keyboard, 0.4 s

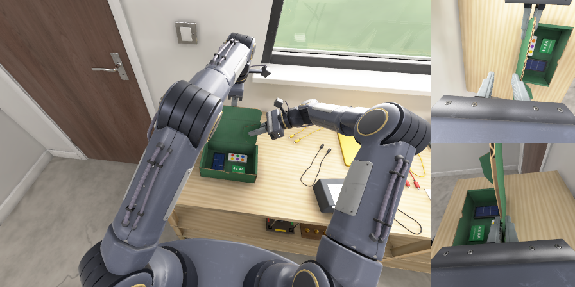R 147 607 528, -82 57 9, 11 1 99, 7. L 69 488 574, 2 98 17, -11 17 -98, 33. Base. Head 6 52. Camera 767, 0 79 61, 100 0 0

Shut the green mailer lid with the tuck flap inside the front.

R> x7 L> a4 f21 s35
